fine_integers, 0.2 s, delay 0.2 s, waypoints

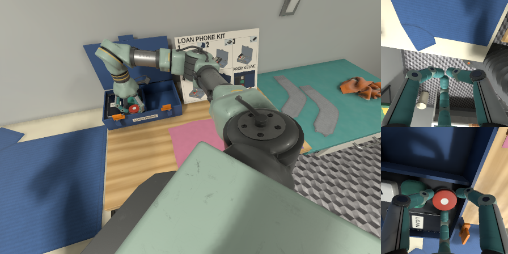R 544 -319 67, -1 0 -100, -51 86 0, 52, tips 0 -33 146, 30 17 146, -30 17 146. L 517 366 324, 0 0 -100, 0 -100 0, 5, tips 0 13 143, 8 -5 141, -8 -5 141. Base. Head -56 52. Camera 68 -61 548, 34 -51 -79, -83 -56 0
54381,-31879,6723,8275,-30213,41,5198,0,-3252,14630,3016,1659,14615,-3042,1735,14612,51741,36599,32383,31407,4,-20,550,0,1299,14271,837,-476,14088,-836,-477,14089,0,0,0,-9761,9129

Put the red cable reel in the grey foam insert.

53808,-31011,10703,8206,-30322,21,5852,0,-3754,14730,3311,2158,14712,-3004,1694,14611,50569,32882,30000,31148,4027,-47,2986,0,2301,14639,1979,-1160,14635,-1977,-1161,14636,-13,-10,0,-9749,9129
